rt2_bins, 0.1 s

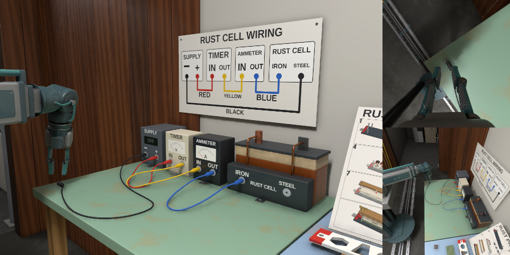R 492 254 858, 0 26 -97, 85 -51 -13, 24. Camera 103 -687 1141, 71 68 -16, 69 -72 0

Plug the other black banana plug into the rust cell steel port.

0 128 128 126 128 125 140 191
